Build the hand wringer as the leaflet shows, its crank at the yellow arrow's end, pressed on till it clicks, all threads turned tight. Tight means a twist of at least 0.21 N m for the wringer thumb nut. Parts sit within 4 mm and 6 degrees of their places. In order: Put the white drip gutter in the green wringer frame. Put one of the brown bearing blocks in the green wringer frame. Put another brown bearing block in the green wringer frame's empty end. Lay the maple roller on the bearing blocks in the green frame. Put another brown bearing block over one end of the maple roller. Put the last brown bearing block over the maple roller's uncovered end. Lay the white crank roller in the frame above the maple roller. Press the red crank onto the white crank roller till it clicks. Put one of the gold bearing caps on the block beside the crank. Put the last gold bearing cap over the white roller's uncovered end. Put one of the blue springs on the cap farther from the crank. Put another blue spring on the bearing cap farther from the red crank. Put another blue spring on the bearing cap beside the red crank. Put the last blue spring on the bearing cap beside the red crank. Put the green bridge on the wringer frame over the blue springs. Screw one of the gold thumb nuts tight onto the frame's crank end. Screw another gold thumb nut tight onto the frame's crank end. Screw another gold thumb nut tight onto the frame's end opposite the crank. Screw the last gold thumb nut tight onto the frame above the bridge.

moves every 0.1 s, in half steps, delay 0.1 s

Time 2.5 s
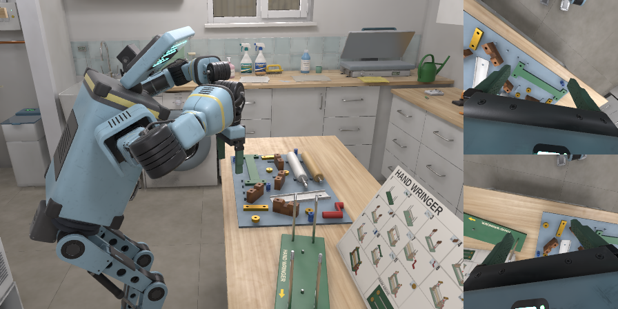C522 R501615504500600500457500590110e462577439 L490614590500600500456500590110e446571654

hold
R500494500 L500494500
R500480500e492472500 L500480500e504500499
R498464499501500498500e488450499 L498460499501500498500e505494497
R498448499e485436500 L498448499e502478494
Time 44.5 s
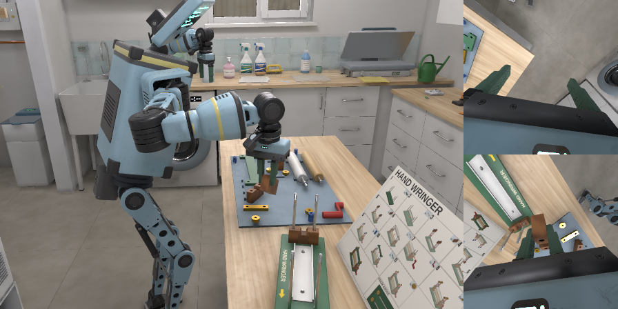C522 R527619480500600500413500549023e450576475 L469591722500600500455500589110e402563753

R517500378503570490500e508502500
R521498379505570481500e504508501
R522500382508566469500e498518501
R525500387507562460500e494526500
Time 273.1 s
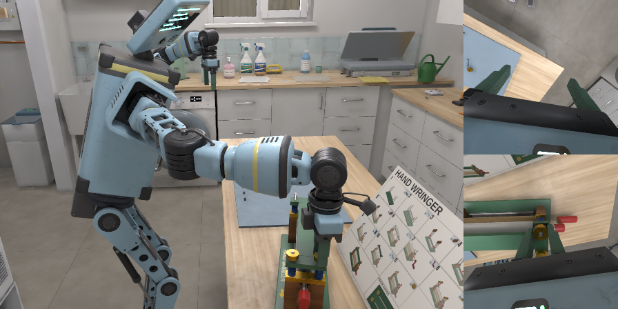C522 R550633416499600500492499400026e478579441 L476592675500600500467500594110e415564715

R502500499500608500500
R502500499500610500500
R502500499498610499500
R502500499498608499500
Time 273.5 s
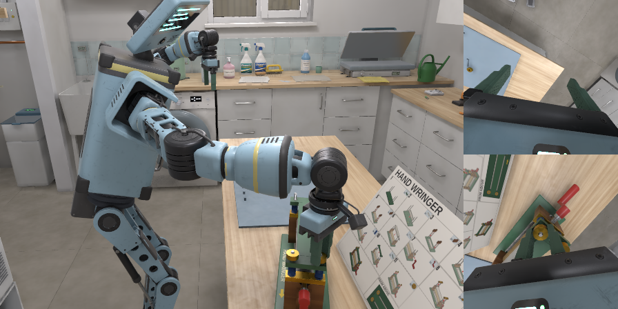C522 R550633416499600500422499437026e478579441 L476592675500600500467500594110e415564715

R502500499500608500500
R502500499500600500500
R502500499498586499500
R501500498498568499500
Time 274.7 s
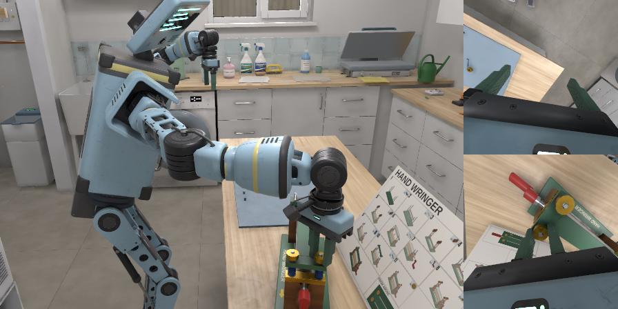C522 R550633416499600500440500580026e478580441 L476592675500600500467500594110e415564715

R500500500500524500500
R500500500500496500500
hold
hold
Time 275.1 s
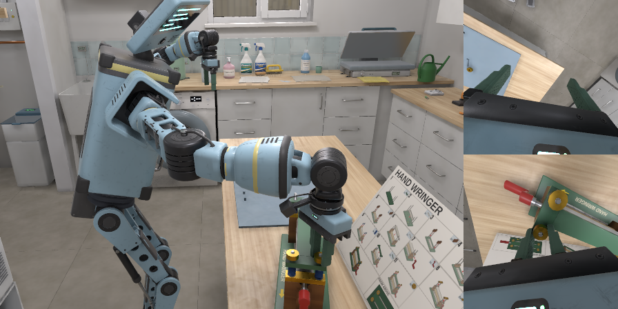C522 R550633416499600500452500588026e478580441 L476592675500600500467500594110e415564715

hold
hold
R500500500500508500500
R500500500500514500500
R500500500500514500500
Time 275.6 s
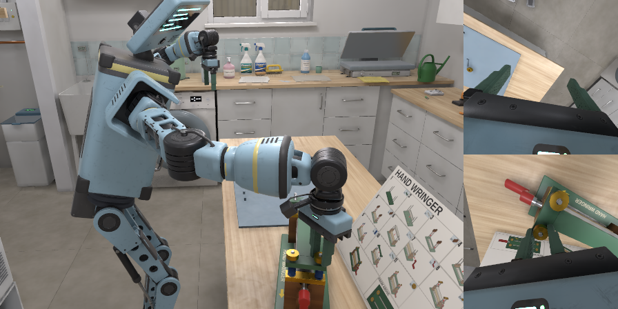C522 R550633416499600500452500588026e478580441 L476592675500600500467500594110e415564715

hold
hold
R500500500500502500513
hold
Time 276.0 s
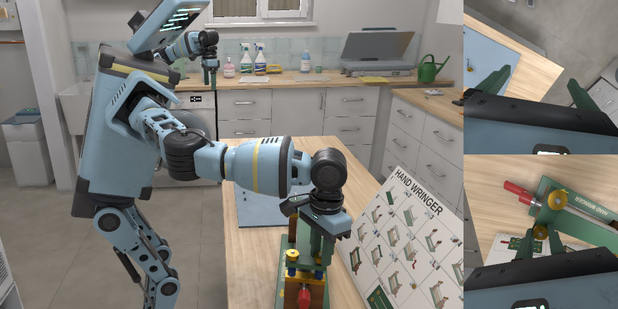C522 R550633416499600500455500589026e478580441 L476592675500600500467500594110e415564715

hold
hold
R500496500
R500480500
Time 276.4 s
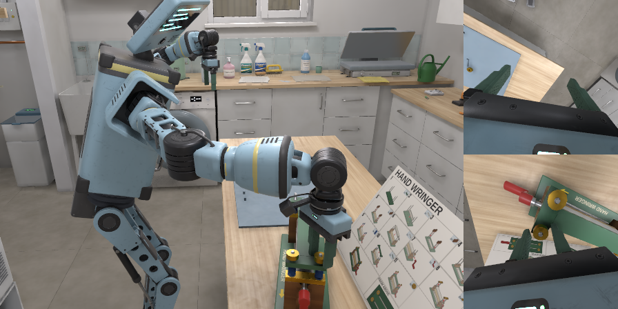C522 R550633416499600500456500590039e478580441 L476592675500600500467500594110e415564715

R500464500
R499454502
R502454507500494500500
R509466521500480500500
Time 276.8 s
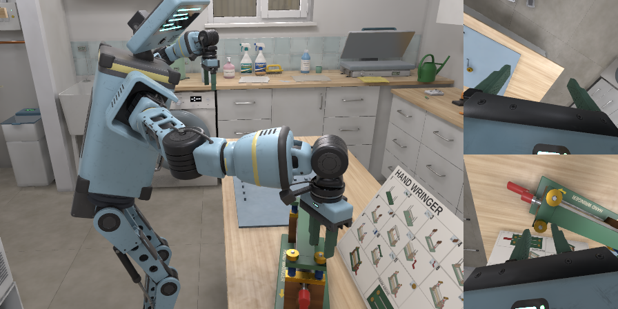C522 R550625416499600500456500590039e478579441 L476592675500600500467500594110e415564715

R517478538500466500500
R522480556500452500500
R526478571500440500500
R530474579500430500500
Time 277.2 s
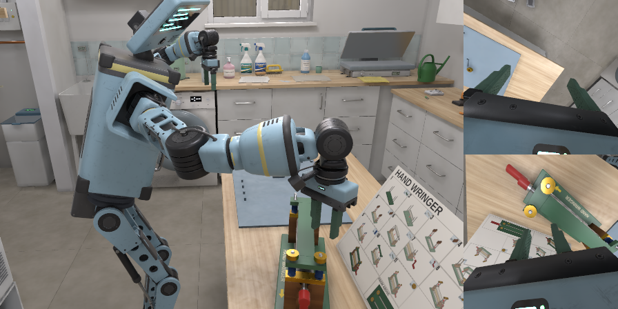C522 R554620426499600500432500573039e480579442 L476592675500600500467500594110e415564715

R534472582500426500500
R535472584500426500500
R533472584500426500500
R533472586500424500500
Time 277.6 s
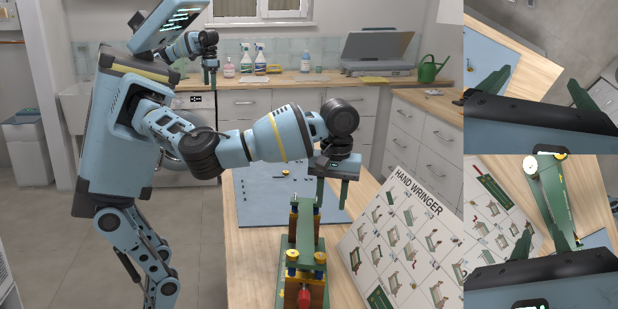C522 R561614444500600499404500527039e487581447 L476592675500600500467500594110e415564715

R533474586500424500500
R530486587500424500500
R524498587500426500500e529494524
R517516590500426500500e518496517
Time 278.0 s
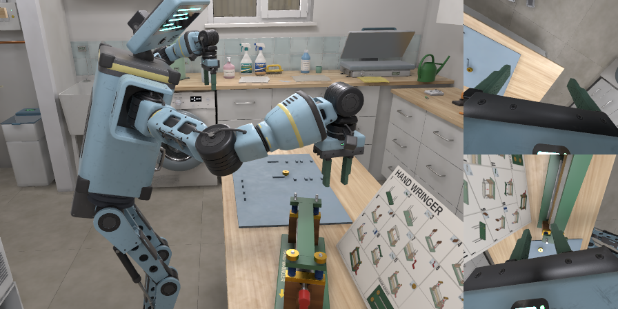C522 R568609462500600499405499470039e496582454 L476592675500600500467500594110e415564715

R510532592500426500500
R503554596500426500500
R498568597500424500503
R496574596502426501500
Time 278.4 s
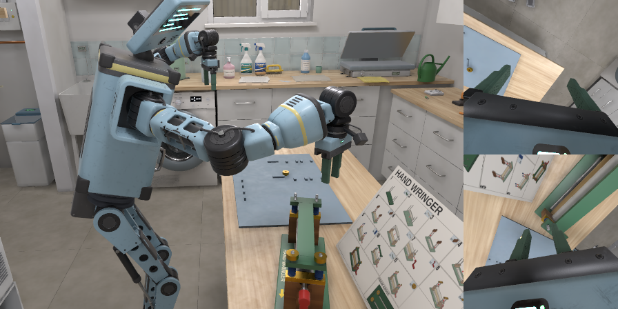C522 R569618483500600499435499424039e499584458 L476592675500600500467500594110e415564715

R496576598502426501500
R496576598500426500500
R494578598500426500500
R495576596500428500500
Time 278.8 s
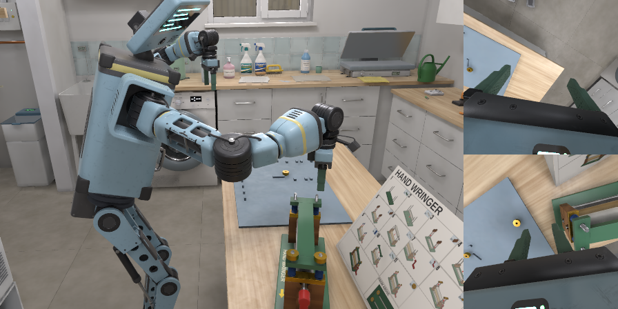C522 R568634504500600499486499401042e503591464 L476592675500600500467500594110e415564715

R495574594500428500500
R496564582501438498500
R496558567502450501500
R500546539500470500500
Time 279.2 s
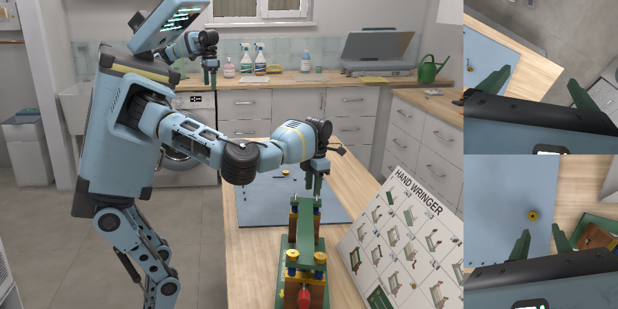C522 R567649523500600499535499406042e507598473 L476592675500600500467500594110e415564715

R499536518500486500500
R499520504
R500508500
R500500500501500498500
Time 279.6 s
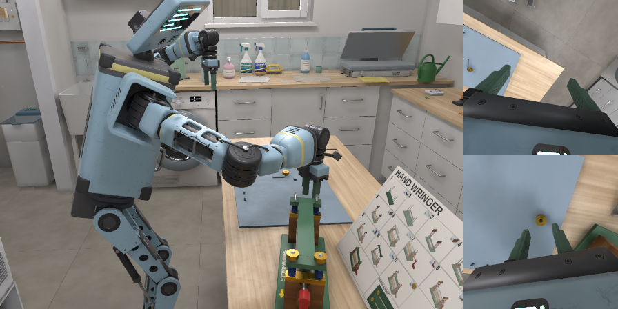C522 R567656527499600499544499410042e509602477 L476592675500600500467500594110e415564715

hold
R501500498500500500500
hold
hold
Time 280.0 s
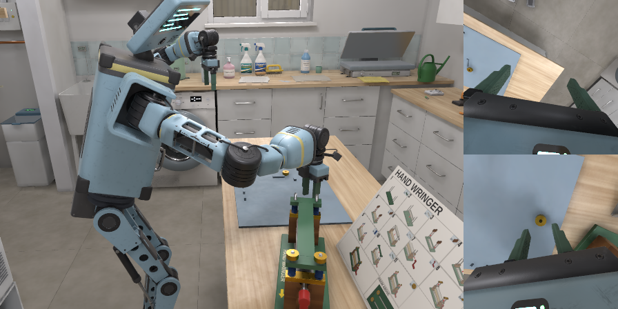C522 R567656526500600499545499410042e508602476 L476592675500600500467500594110e415564715

R499512502
R499528502
R500540500500498500500
R500544500
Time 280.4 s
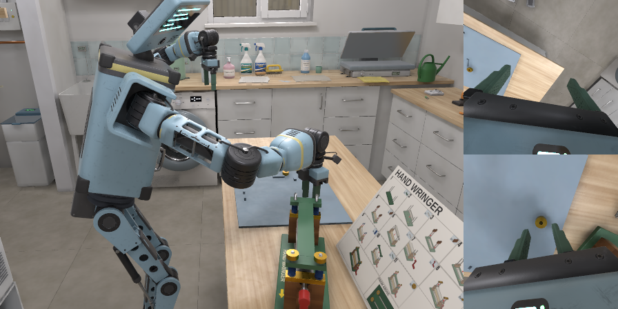C522 R567660527500600499545499411042e508603477 L476592675500600500467500594110e415564715

R500542500
R500536500
R500530500
R500524500
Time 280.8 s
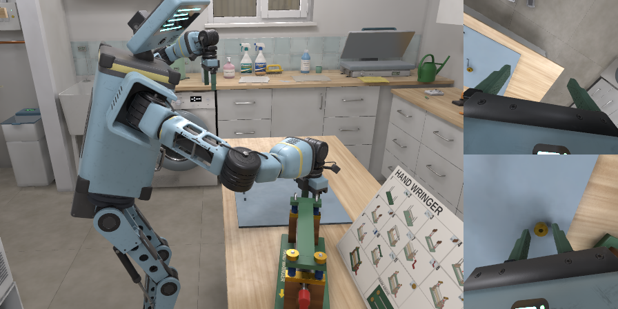C522 R567668527500600499545499411042e508606478 L476592675500600500467500594110e415564715

R502512501
R500504500
hold
R501500498500500500460
R501500498500500500460
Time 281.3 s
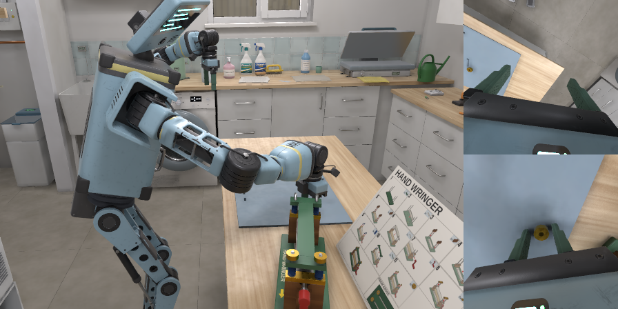C522 R567671527500600499545499411042e507607479 L476592675500600500467500594110e415564715

R500500500500500500460
R500500500500500500472
hold
hold
R500480500
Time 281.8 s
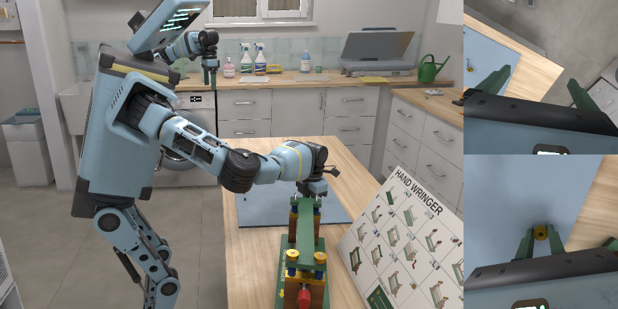C522 R567671527500600499545499411027e507607479 L476592675500600500467500594110e415564715

R501462498500494500500
R499450489500478500500
R497448481502458501500
R498448470502440501500
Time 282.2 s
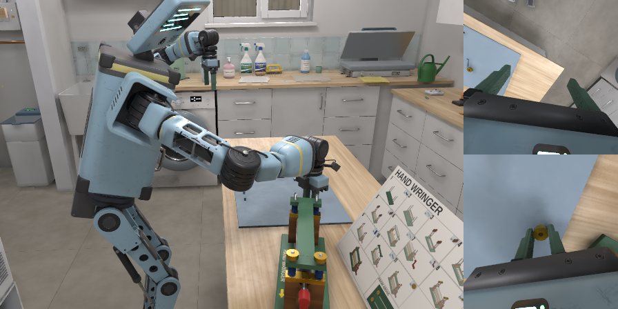C522 R567664526500600499552499414027e507605477 L476592675500600500467500594110e415564715

R497450464500430500500
R496452462500426500500
R496452462500426500500
R495450464500426500500
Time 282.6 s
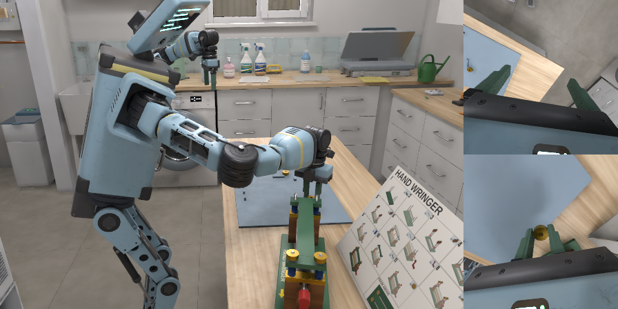C522 R566653518500600500586500449027e506598470 L476592675500600500467500594110e415564715

R497450464500426500500
R497450464500426500500
R498452462500426500500
R496452462500424500500
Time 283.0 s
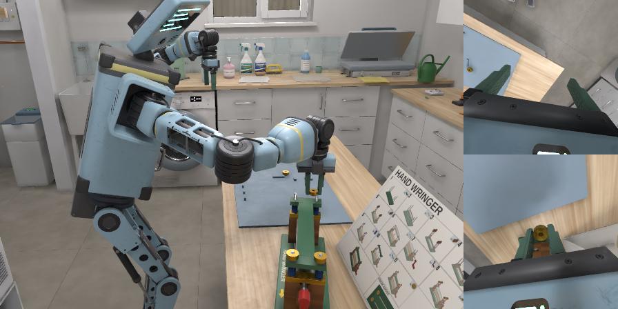C522 R566643510500600500600500502027e503593465 L476592675500600500467500594110e415564715

R496450462500424500500
R496450462500426500500
R495450464500426500500
R492456462500424500500
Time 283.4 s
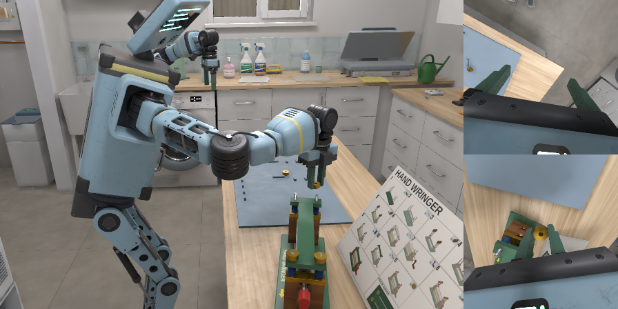C522 R565632502500600500584500555027e501588460 L476592675500600500467500594110e415564715

R485462463500424500500
R473472464498426499500
R464478465498426499500
R453488466500426500500
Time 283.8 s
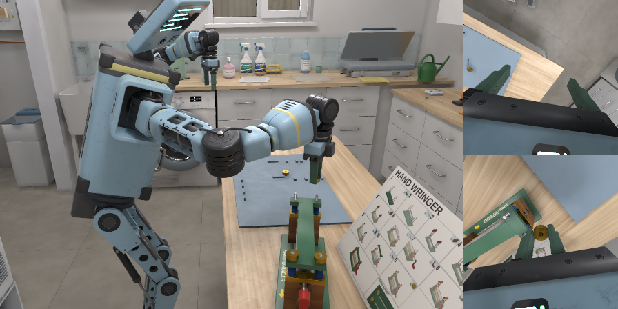C522 R562624494500600500541500591027e497584455 L476592675500600500467500594110e415564715

R448494469500428500500
R450498472500436500500
R458500478500448500500
R471510486500464500500
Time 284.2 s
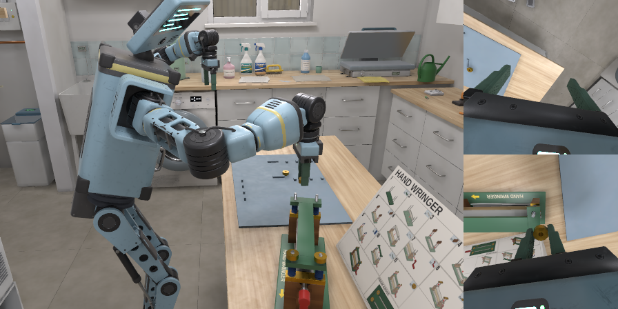C522 R551622487500600500490500600027e487581447 L476592675500600500467500594110e415564715

R484518491499480502500
R493514496
hold
hold
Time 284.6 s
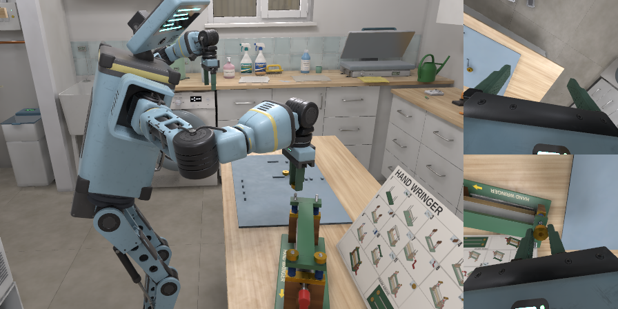C522 R547624485499600499472500596027e483580444 L476592675500600500467500594110e415564715

hold
R500502500
R500506500501500498500
R501510498
R502512499
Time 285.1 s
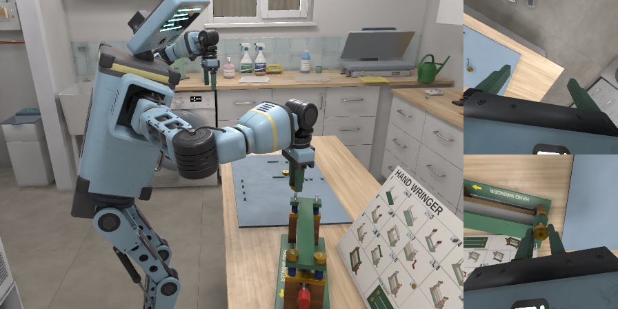C522 R547625485500600500473500596027e482580444 L476592675500600500467500594110e415564715

R500512500
R499512502
R500510500
R500512500
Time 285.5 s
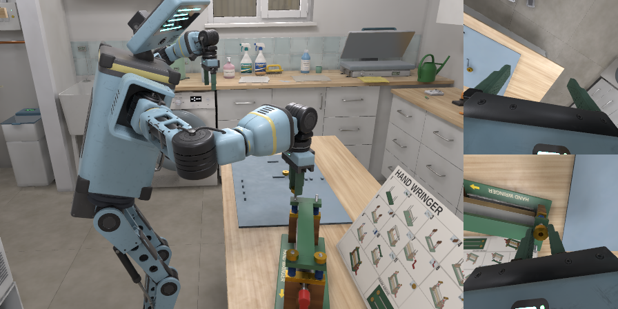C522 R547628485500600500473500596027e482580444 L476592675500600500467500594110e415564715

R500512500
R500510500
R500510500
R500512500
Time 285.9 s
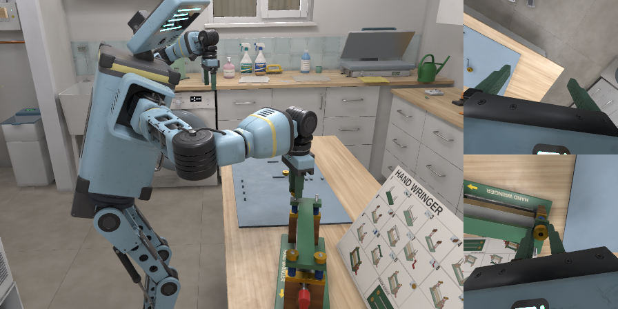C522 R547630485500600500473500596027e482580444 L476592675500600500467500594110e415564715

R500510500498500499500
hold
hold
hold
R501502498500524500500
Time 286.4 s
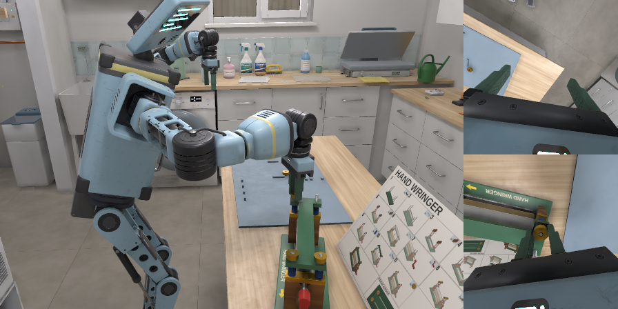C522 R547632485500600499473501596027e482581444 L476592675500600500467500594110e415564715

R501502498500552500500
R501502498500578500500
R502502499500598500500
R502502499500608500500
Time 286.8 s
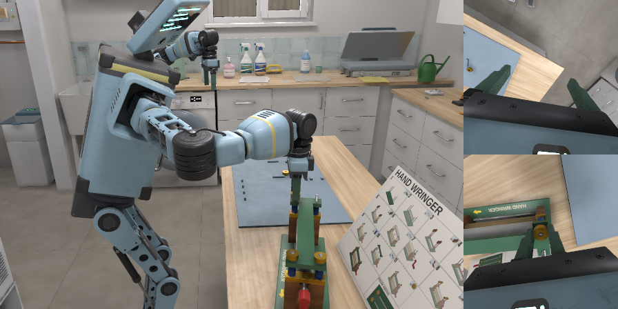C522 R547632485500600499516501599027e482581444 L476592675500600500467500594110e415564715

R501502498501610498500e497492497
R501502498501608498500
R501502498502608501500
R501502498502610501500
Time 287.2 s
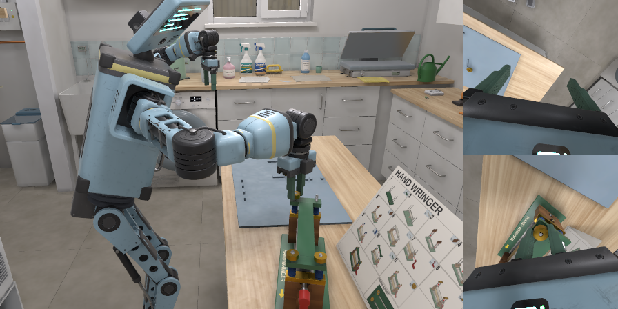C522 R547632485500600499582500557027e482580443 L476592675500600500467500594110e415564715

R501502498500610500500
R501502498500610500500
R501502498501608498500
R499502498500608500500
